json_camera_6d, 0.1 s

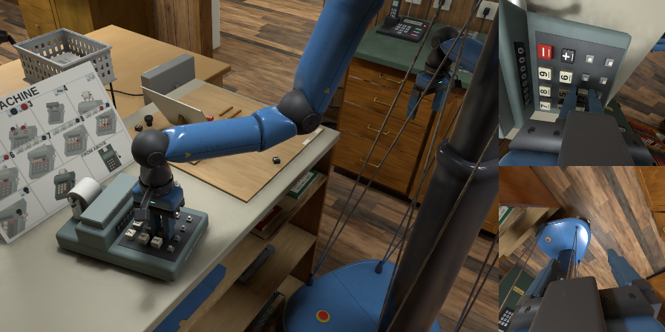R 533 -170 1356, -2 79 62, 88 -27 38, 94. L -191 143 980, -2 79 62, 94 22 -25, 22. Base. Camera 1636, 3 -79 -62
{"right": {"position": [0.533, -0.170, 1.356], "rotation": [-0.466, -0.556, 0.689, 0.885, -0.272, 0.379], "gripper": 0.094}, "left": {"position": [-0.191, 0.143, 0.980], "rotation": [0.335, -0.576, 0.746, 0.942, 0.225, -0.249], "gripper": 0.022}, "base": [0.000, 0.000, 0.000]}

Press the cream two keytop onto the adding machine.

{"right": {"position": [0.534, -0.170, 1.356], "rotation": [-0.466, -0.556, 0.689, 0.885, -0.272, 0.379], "gripper": 0.094}, "left": {"position": [-0.191, 0.140, 0.978], "rotation": [0.335, -0.575, 0.746, 0.942, 0.224, -0.251], "gripper": 0.022}, "base": [0.000, 0.000, 0.000]}
